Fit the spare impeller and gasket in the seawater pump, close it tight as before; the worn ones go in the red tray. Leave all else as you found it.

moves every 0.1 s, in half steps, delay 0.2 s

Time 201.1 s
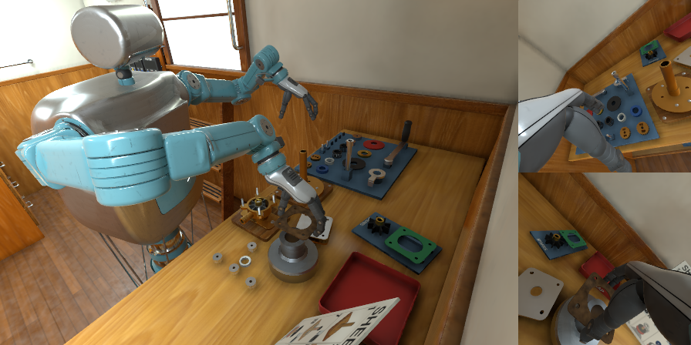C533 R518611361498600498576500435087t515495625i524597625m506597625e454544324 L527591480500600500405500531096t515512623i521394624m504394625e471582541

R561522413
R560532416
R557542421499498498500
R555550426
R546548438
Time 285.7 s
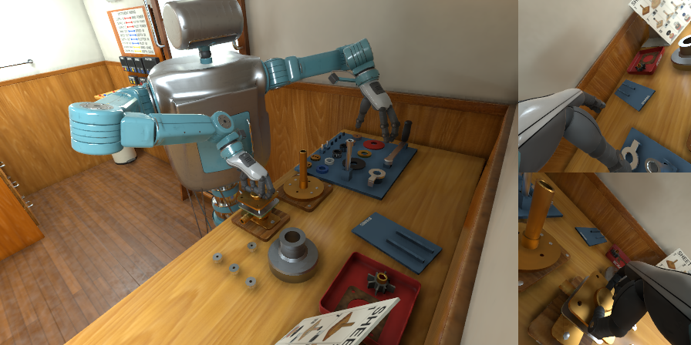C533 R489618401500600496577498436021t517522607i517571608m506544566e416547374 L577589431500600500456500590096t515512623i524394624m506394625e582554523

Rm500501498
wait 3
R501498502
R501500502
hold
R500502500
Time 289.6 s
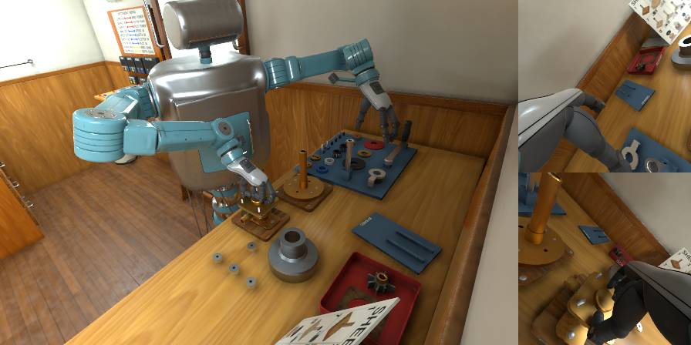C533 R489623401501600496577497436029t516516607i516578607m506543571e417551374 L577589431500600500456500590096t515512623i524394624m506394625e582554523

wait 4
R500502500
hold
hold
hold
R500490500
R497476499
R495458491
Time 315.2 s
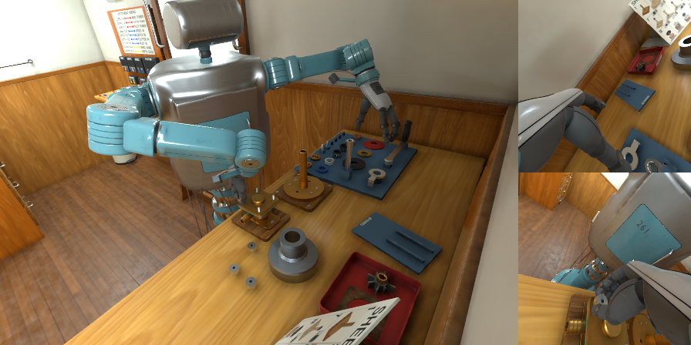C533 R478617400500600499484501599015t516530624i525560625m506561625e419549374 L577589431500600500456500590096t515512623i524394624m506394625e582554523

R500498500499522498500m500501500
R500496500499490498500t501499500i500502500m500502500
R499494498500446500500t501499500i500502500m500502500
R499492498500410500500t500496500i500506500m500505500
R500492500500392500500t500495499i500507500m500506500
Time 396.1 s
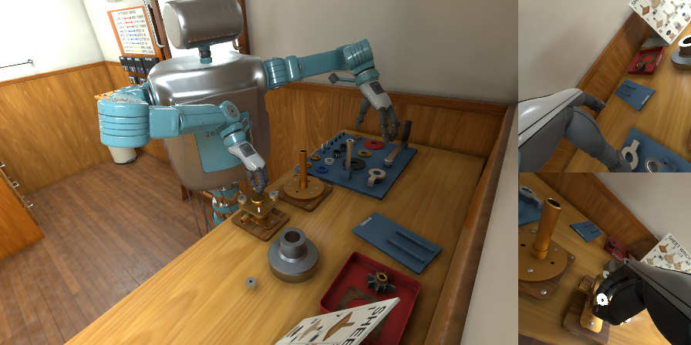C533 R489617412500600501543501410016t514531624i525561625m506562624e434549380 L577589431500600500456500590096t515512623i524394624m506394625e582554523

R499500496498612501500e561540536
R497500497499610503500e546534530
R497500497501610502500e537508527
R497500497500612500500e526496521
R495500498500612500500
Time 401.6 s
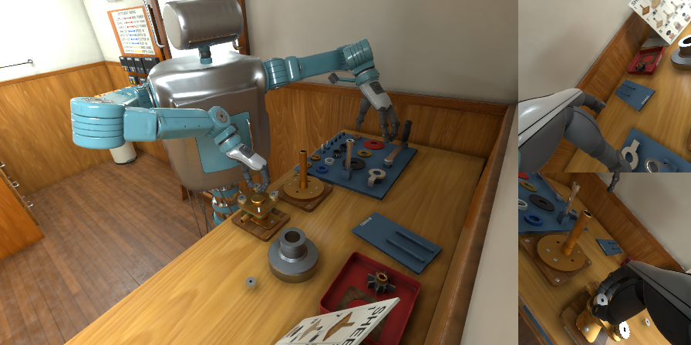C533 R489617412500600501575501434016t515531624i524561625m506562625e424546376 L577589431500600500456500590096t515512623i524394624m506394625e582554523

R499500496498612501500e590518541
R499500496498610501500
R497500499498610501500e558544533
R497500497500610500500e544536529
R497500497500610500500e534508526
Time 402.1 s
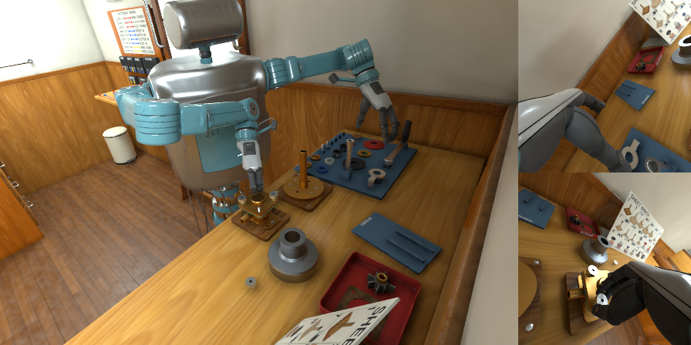C533 R489617412500600501483501401016t515531624i524561625m506562625e445554386 L577589431500600500456500590096t515512623i524394624m506394625e582554523

R497500499498610501500e527496522
R497500499500610500500
R497500499500610500500e506514504
R496500499500612500500
R496500499500612500500
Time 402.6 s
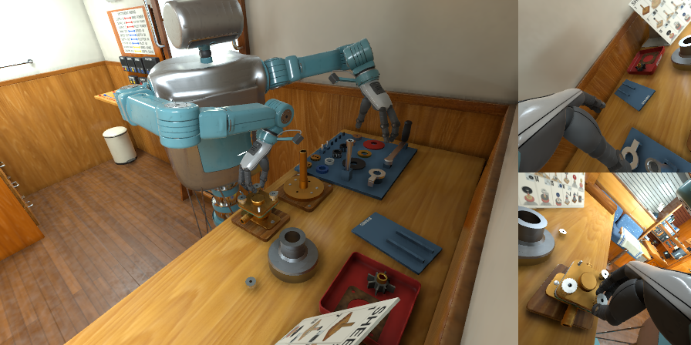C533 R489617412500600501411501454016t516530624i524561625m506561625e451556391 L577589431500600500456500590096t515512623i524394624m506394625e582554523

R496500499500610500500
R498500501500610500500
R498500501499610498500
R498500501499612498500
R498500501499612498500
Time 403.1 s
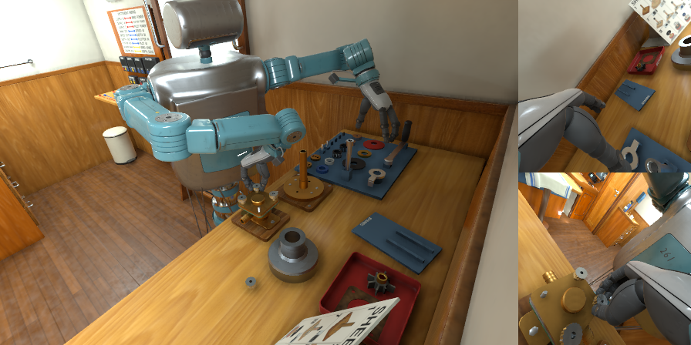C533 R489617412500600500420500560016t516530624i524560625m506561625e444562385 L577589431500600500456500590096t515512623i524394624m506394625e582554523

R498500501502606499500t502524492i498490497m499490496
R498500501502584499500t501508498i499497499m500496499
R498500501499556498500t501500500i500501500m500501500
R500498500499522498500t501499500i500502500
R500496500499490498500t501499500i500502500m500502500
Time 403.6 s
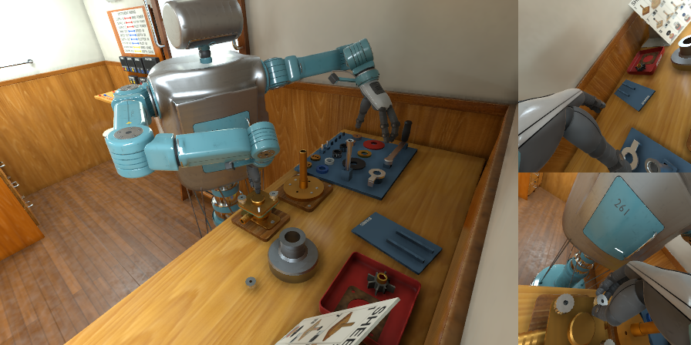C533 R488617412499600500485500599017t514529624i524560625m506562625e428563377 L577589431500600500456500590096t515512623i524394624m506394625e582554523

R499494498499446498500t501499500i500503500m500502500
R499490498499408498500t501496499i500506500m500506499
R500492500500392500500t500495500i500506501m500506500
R500498500500388500500t500497500i500505500
R499500498500386500500
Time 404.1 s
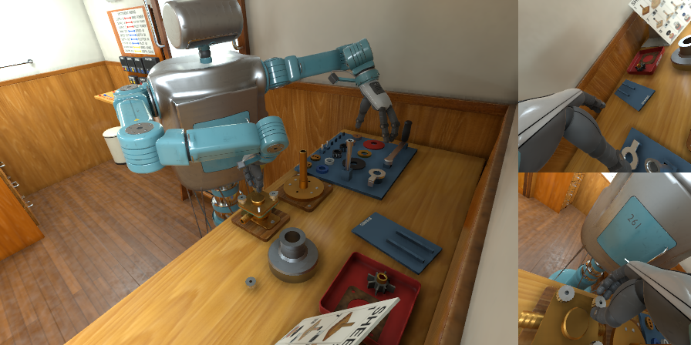C533 R488616412501600500448500585026t515525624i524566625m506567625e434562379 L577589431500600500456500590096t515512623i524394624m506394625e582554523

R501500497497388499500t500501500
R502500499497388499500i500501500
R500500500498388501500e527470522
R500500500500388500500
R500500500500388500500
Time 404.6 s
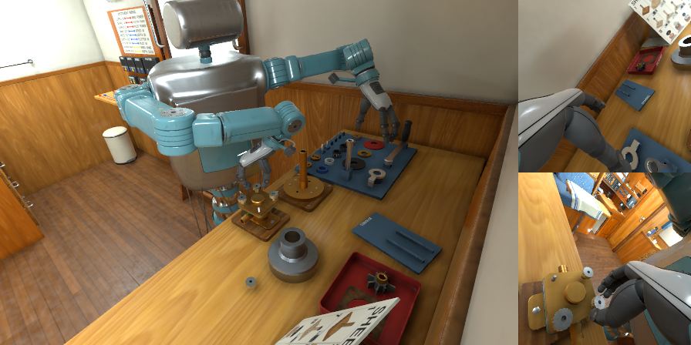C533 R488616412500600500401500488031t515524624i524570625m506570625e451557390 L577589431500600500456500590096t515512623i524394624m506394625e582554523

R500500500500390500500
R502500499500390500500
R502500499500388500500e471488476
R500500500501388502500e459504468
R500500500500390500500e446504461
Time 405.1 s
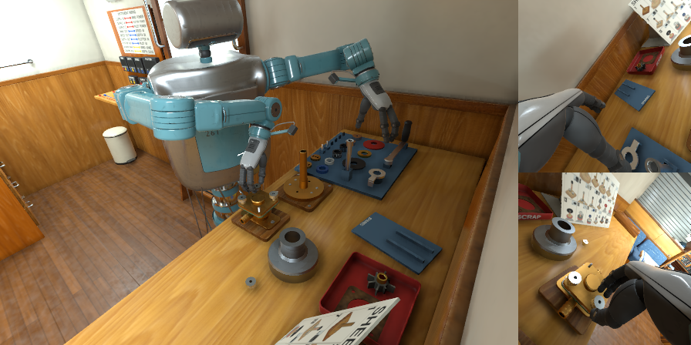C533 R489616412500600500460500408031t515524624i524570625m506570625e448551388 L577589431500600500456500590096t515512623i524394624m506394625e582554523

R500500500500390500500
R500500500500390500500
R500500500500388500500
R500500500500388500500
R500500500500388500500
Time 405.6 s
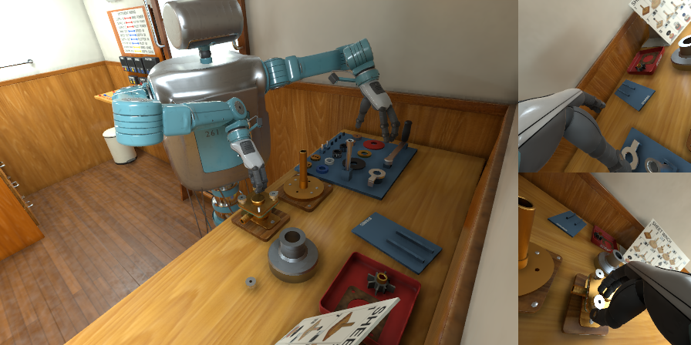C533 R489616412499600500549500413031t515524624i524570625m506570625e435548380 L577589431500600500456500590096t515512623i524394624m506394625e582554523

R500504500503388501500
R500508500503392501500t500502500i500498500m500497500
R502506499502408499500t500504500i500496500m500495500e456468500
R501506497501428497500t500504500m500495500
R503502497501460497500t500504500i500496500m500495500
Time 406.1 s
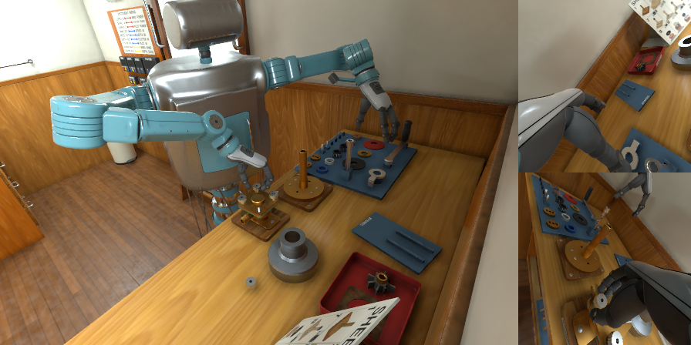C533 R488617413499600499600501503027t515525624i524568625m506567625e408542374 L577589431500600500456500590096t515512623i524394624m506394625e582554523

Rt500504500i500496500m500501500
Ri500496500m500501500
Rt500499500i500496500
R502502499501504502500t500504499i499499500m500497499
R500502500501522502500t501516495i498494498m500492497
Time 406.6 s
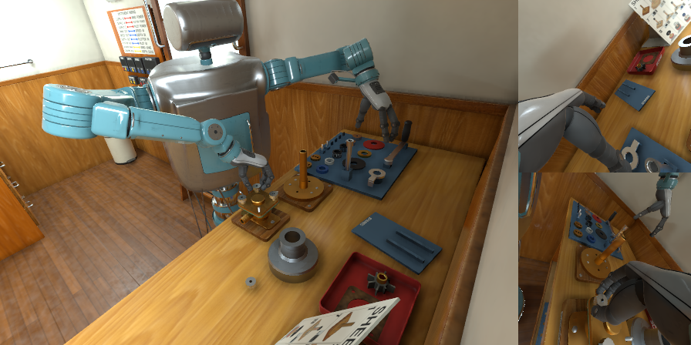C533 R489617412500600499598500521021t515529624i524563625m506566625e407539375 L577589431500600500456500590096t515512623i524394624m506394625e582555523

R498502501500546500500t502526491i498490496m499488495
R499502498500576500500
R501500497500600500500t503521493
R503500497500610500500t504523491i498488496m500488495e585524513
R503500497498612501500t504527489i498486495m500487494
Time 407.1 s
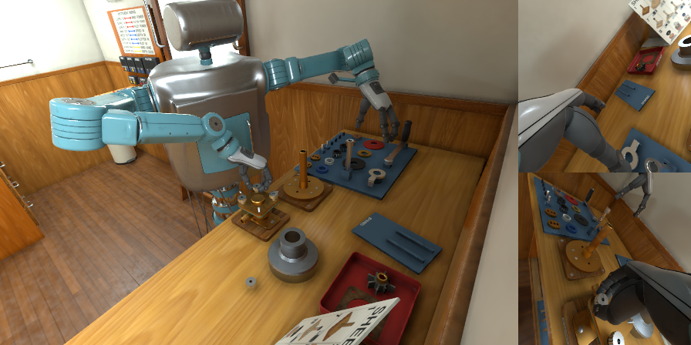C533 R488618412499600500598501479016t515532624i524563625m506563624e409544373 L577589431500600500456500590096t515512623i524394624m506394625e582555523

R501500496498612501500t504529488
R501500496498612501500
R499500496498612501500e594502546
R499500496498612501500
R499500496498612501500e561536536
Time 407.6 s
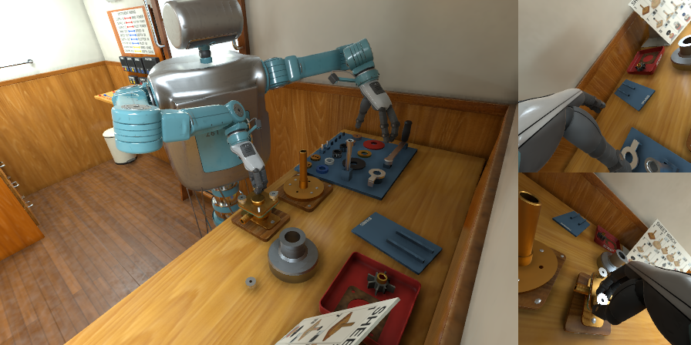C533 R489617412500600501524501403016t515531624i525561625m506562624e438551382 L577589431500600500456500590096t515512623i524394624m506394625e582554523

R497500497501612502500e546530530
R497500497501612502500e538502529
R497500497499612503500e527492522
R495500498499610503500
R495500498500610500500e503514501
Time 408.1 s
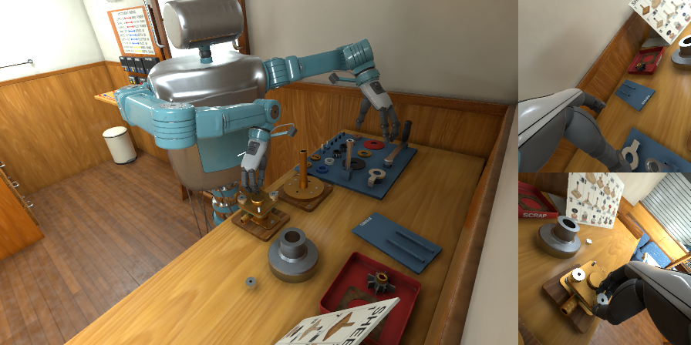C533 R489617412501600501437501422016t515531624i525561625m506562624e449555389 L577589431500600500456500590096t515512623i524394624m506394625e582554523

R496500499500612500500
R496500499500612500500
R496500499503612501500
R496500499502612499500
R496500501502612499500e447502463
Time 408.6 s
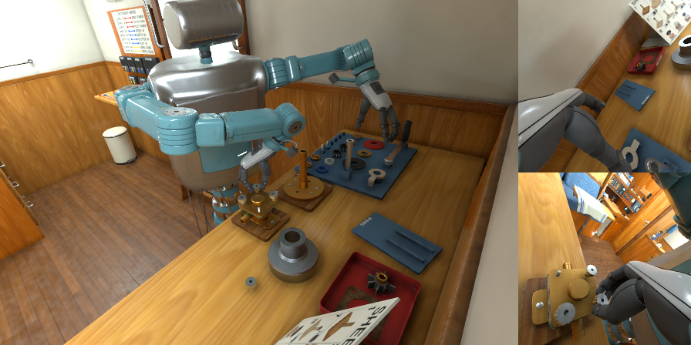C533 R489618412501600499401501513016t515531624i525561624m506562624e450559390 L577589431500600500456500590096t515512623i524394624m506394625e582554523

R496500501502612499500
R497500503502612499500
R497500503502608499500t504523492i497491497m500491497
R499498503502584499500t501508498i499497499m500497499e428510470
R499498503502556499500t500499500i500501500m500501500
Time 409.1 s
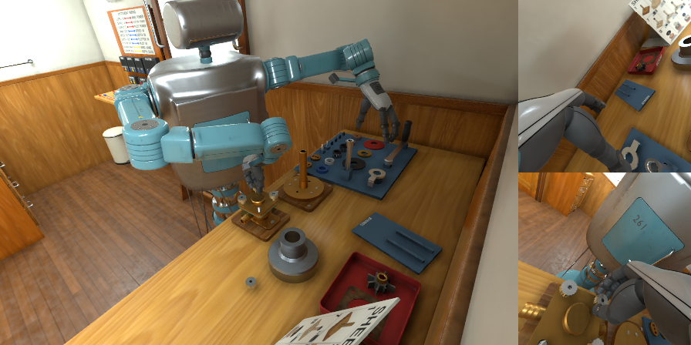C533 R489618412500600499468501595016t514531624i524561624m506563624e432561378 L577589431500600500456500590096t515512623i524394624m506394625e582554523

R499498503502524499500i501501500
R500496500502492499500t501499500i501502500m500502500
R500494500502446499500t501499500i500503500m500502500
R500490500502408499500t501495499i500506500m500506500
R500492500500392500500t501495499m500506500
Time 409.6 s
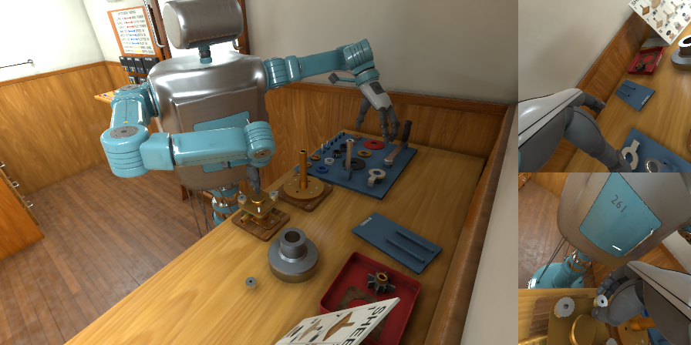C533 R488617412500600500474500597022t514528624i525563625m506565625e430562377 L577589431500600500456500590096t515512623i524394624m506394625e582554523

R502496499499388498500t501496500i499504501m500503501
R502500499499386498500t501499501
R500500500498388501500
R500500500498388501500t500501500i500501500
R500500500500388500500e526474521
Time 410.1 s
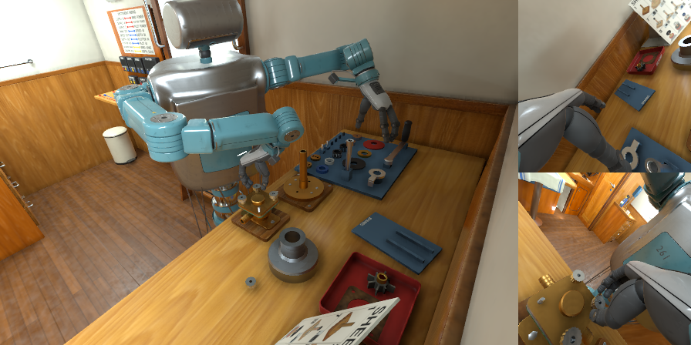C533 R488616412501600500404501529032t515523625i524569626m506570625e448560387 L577589431500600500456500590096t515512623i524394624m506394625e582554523

R502500499500388500500
R501500497500388500500
R500500500500390500500
R500500500500390500500
R500500500500388500500e471488478
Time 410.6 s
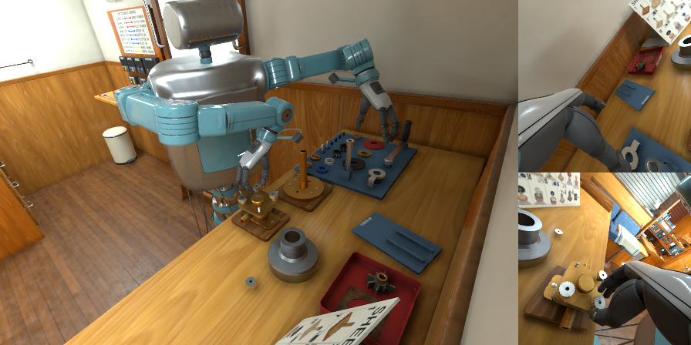C533 R489616412500600501420501440031t515524624i524570625m506570625e451554390 L577589431500600500456500590096t515512623i524394624m506394625e582554523

R500500500500388500500e457512466
R500500500500390500500
R502500499500390500500
R503500501500390500500
R500500500500388500500
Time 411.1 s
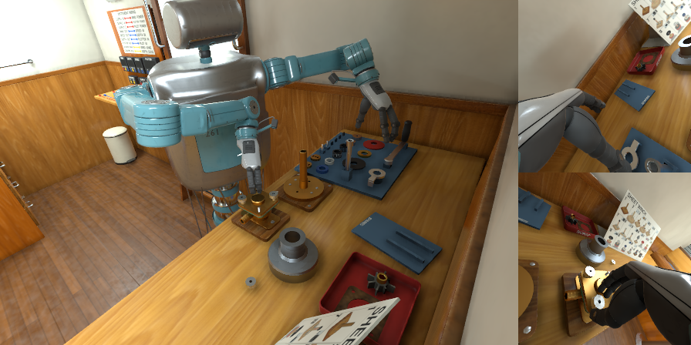C533 R489616412500600500510500401031t515524624i524570625m506570625e443551384 L577589431500600500456500590096t515512623i524394624m506394625e582554523

R500498500500388500500
R498500501500388500500
R500504500502388499500
R500508500503392501500t500502500i500497500m500497500
R499508498503408501500t500505500i500495500m500495500
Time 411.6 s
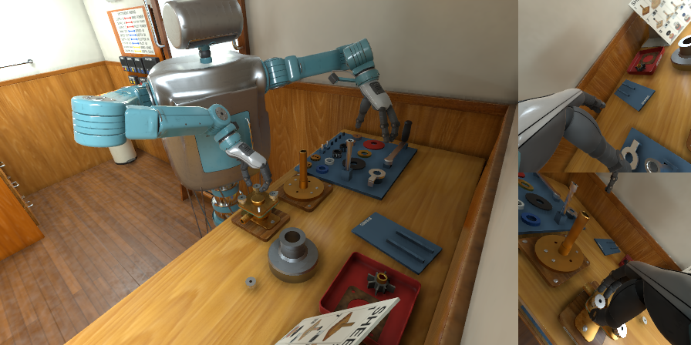C533 R488616413499600499595501468031t515524624i524570625m506570625e413544374 L577589431500600500456500590096t515512623i524394624m506394625e582554523

R501506497502428499500i500495500m500495500
R503502497501460497500t500504500i500495500m500494500
R504500499t500504500i500495500m500500499
Rt500504500i500495500m500502500
Rt499500500i500499500m500498500
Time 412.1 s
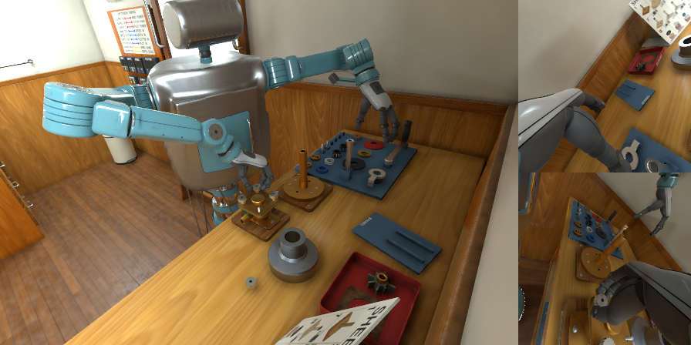C533 R489617412500600499598500521020t516529624i524563626m506564626e408538375 L577589431500600500456500590096t515512623i524394624m506394625e582554523

R500500500500504500500t501511497i499495498m500492498
R500502500500522500500t502518494i498492497m500489496
R500502500501546502500t502516495m500492497
R499500498501576502500t502518494i498492497m499491496
R499500498500598500500t502521493i498490497m499489496e554536503
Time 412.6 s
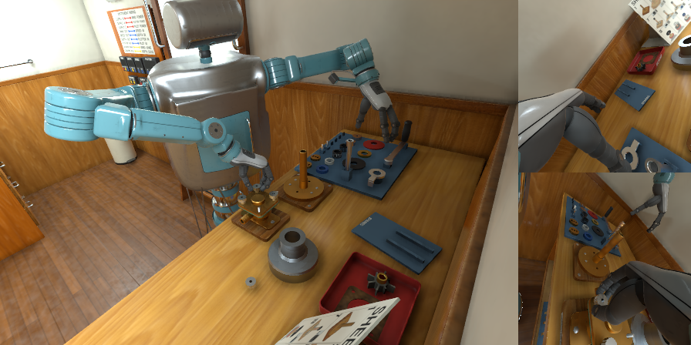C533 R489618412500600500599501510017t515530624i524562625m507563625e408540374 L577589431500600500456500590096t515512623i524394624m506394625e582554523

R501500497497610499500t503523491i498488496m499488495
R501500497497612499500t503526490i498486495m499486494
R499500498500612500500t503529487i498485494m499486493
R499500496500612500500
R499500496498612501500e594500546
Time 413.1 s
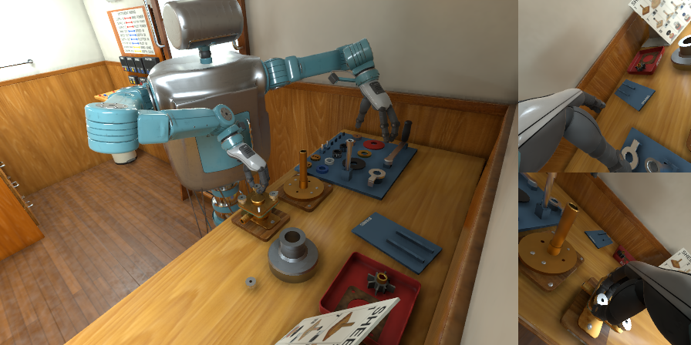C533 R489618412500600501568501427016t516531624i524562625m506562625e423549376 L577589431500600500456500590096t515512623i524394624m506394625e582554523

R499500496498612501500t503529488m500487494
R499500496498612501500e559536537
R497500497500610500500e544530529
R497500497500610500500e534502526
R497500499499610503500e527494522
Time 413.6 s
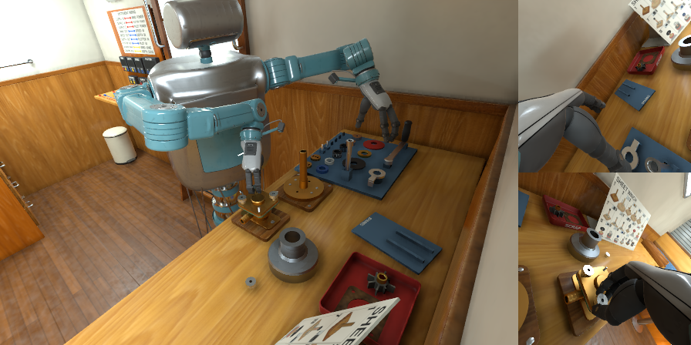C533 R489618412500600501473501404015t515531624i524561625m505561624e445555386 L577589431500600500456500590096t515512623i524394624m506394625e582554523

R496498499499610503500
R496500499500610500500e503514501
R496500499499610498500
R496500499500610500500
R496500499500612500500
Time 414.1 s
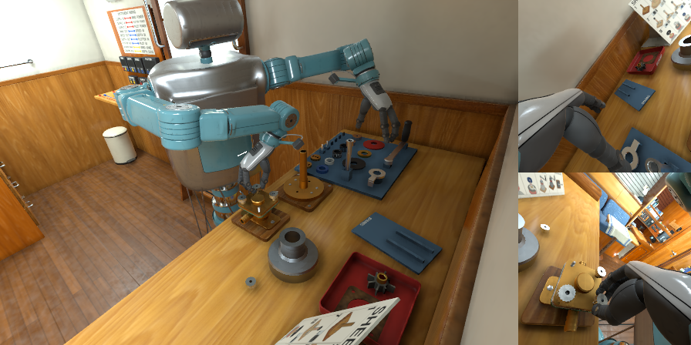C533 R489618412500600500402500482015t516531624i524561625m505561624e451558390 L577589431500600500456500590096t515512623i524394624m506394625e582554523

R496500501500612500500
R496500501500610500500e447502463
R498500501501610497500
R498500501499612498500
R498500501500608500500t502523491i498490496m500491496e414514460
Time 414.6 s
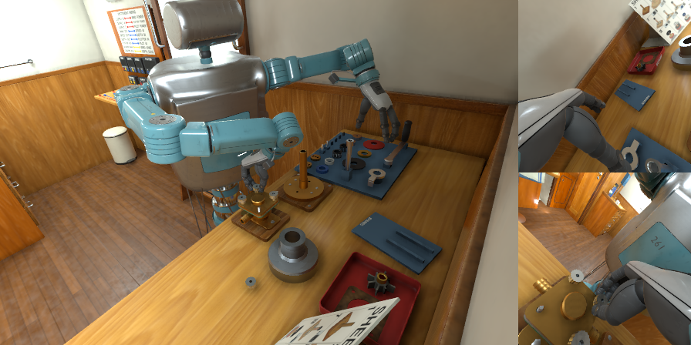C533 R489618412500600500433500575015t515530624i524560625m505561624e440561383 L577589431500600500456500590096t515512623i524394624m506394625e582554523

R498498501502584499500t501508498i499497499m500497499
R498498501501556497500t501499500i500501500m500501500
R499498503499522498500t501499500i500501500
R500496500499490498500t501499500i500502500m500501500
R499494498499446498500t501499500i500503500m500502500
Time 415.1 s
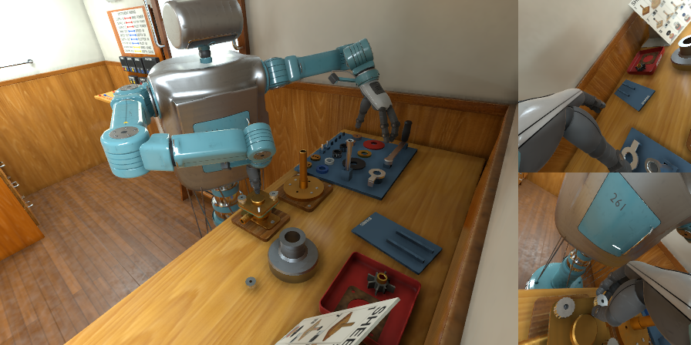C533 R488618412500600500491500600020t514527624i524562625m505563625e426562376 L577589431500600500456500590096t515512623i524394624m506394625e582554523

R499490498499408498500t501496500i500506500m500506500
R500492500500392500500t500495500i500506501m501507500
R500498500500388500500t500497500m501505500
R500500500500388500500
R501500497498388501500i500501500
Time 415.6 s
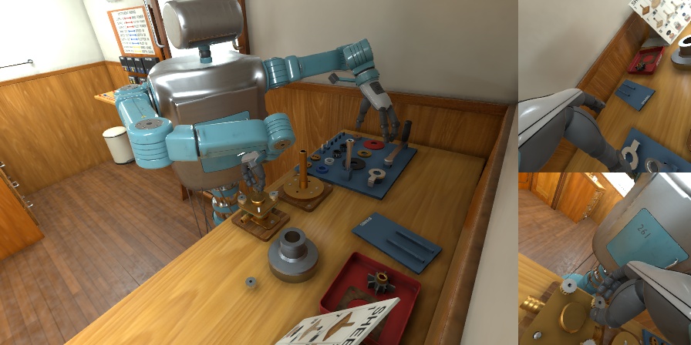C533 R488616412501600500431500573030t515523624i524568625m506569625e438561381 L577589431500600500456500590096t515512623i524394624m506394625e582554523

R501500497497388499500
R500500500499388498500
R500500500500388500500t500501500e518468515
R500500500498388501500
R502500499500388500500
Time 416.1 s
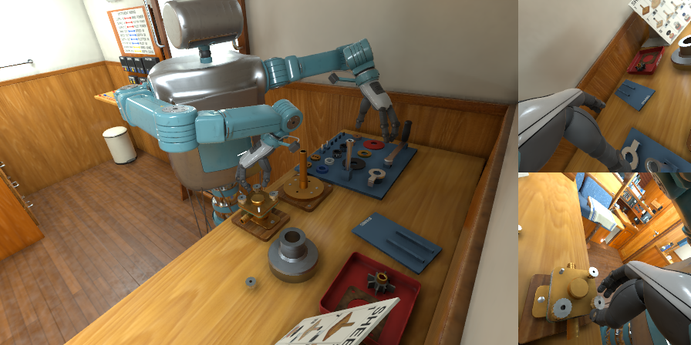C533 R488616412501600501405501468032t515523624i524569625m506570625e451556390 L577589431500600500456500590096t515512623i524394624m506394625e582554523

R500500500500390500500
R500500500500390500500e471494476
R500500500501390502500e459516466
R502500499500390500500
R502500499500388500500e436480463
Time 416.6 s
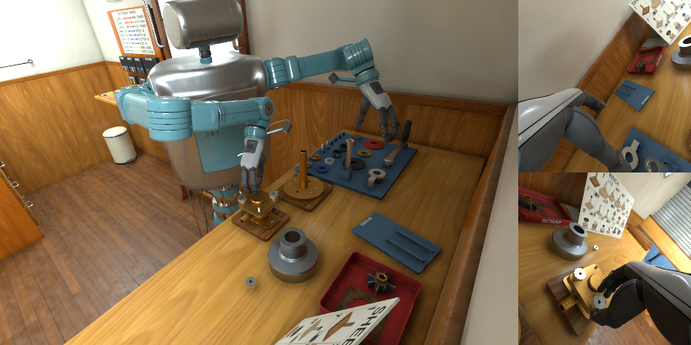C533 R488616412500600500479500402031t515524624i524569625m506570625e446552386 L577589431500600500456500590096t515512623i524394624m506394625e582554523

R501500502500388500500
R500500500500388500500
R500500500500388500500
R500500500500390500500
R500504500503390501500
